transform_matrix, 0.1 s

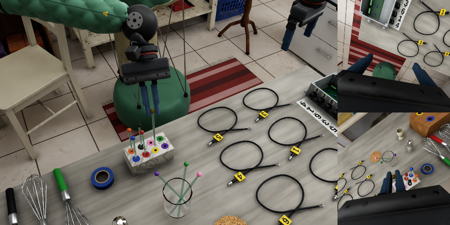R 814 -558 219, 62 -31 -72, -53 -84 -10, 10. L 851 -19 215, 0 0 -100, 0 -100 0, 110. Camera 1211 -830 739, -52 42 -74, 63 78 0
right matrix: 0.574 -0.534 0.621 0.814 -0.444 -0.840 -0.312 -0.558 0.688 -0.097 -0.719 0.219; gripper: 0.010
left matrix: 1.000 0.001 -0.002 0.851 0.001 -1.000 0.002 -0.019 -0.002 -0.002 -1.000 0.215; gripper: 0.110

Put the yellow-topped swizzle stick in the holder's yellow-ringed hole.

right matrix: 0.573 -0.534 0.622 0.813 -0.445 -0.840 -0.311 -0.558 0.688 -0.099 -0.719 0.205; gripper: 0.000
left matrix: 1.000 0.000 -0.003 0.851 0.000 -1.000 0.003 -0.019 -0.003 -0.003 -1.000 0.215
